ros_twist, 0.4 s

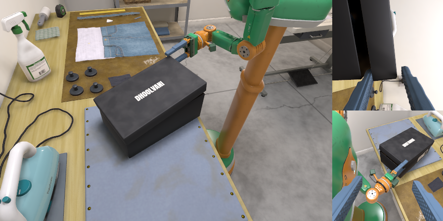R 224 -66 465, 3 73 -68, 99 -12 -8, 80. L 320 156 154, 70 70 -14, 13 8 99, 44. Camera 311 821 583, 1 -68 -73, -100 -5 3

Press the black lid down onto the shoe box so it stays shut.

right_twist: {linear: {x: 0.000, y: 0.000, z: 0.000}, angular: {x: 0.00, y: 0.00, z: 0.00}}
right_gripper: {position: 0.080}
left_twist: {linear: {x: -0.005, y: -0.006, z: 0.002}, angular: {x: -0.01, y: 0.01, z: 0.00}}
left_gripper: {position: 0.051}
